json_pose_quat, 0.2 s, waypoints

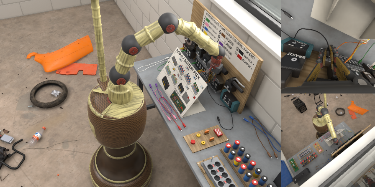R 665 -73 163, 11 15 -98, -44 89 8, 12. Base. Camera -317 -1193 1483, 26 64 -72, 93 -37 1
{"arm": {"position": [0.665, -0.073, 0.163], "rotation": [0.072, -0.224, 0.970, 0.058], "gripper": 0.012}, "base": [0.000, 0.000, 0.000]}

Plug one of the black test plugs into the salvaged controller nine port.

{"arm": {"position": [0.674, -0.041, 0.164], "rotation": [0.081, -0.080, 0.992, 0.056], "gripper": 0.006}, "base": [0.000, 0.000, -0.001]}
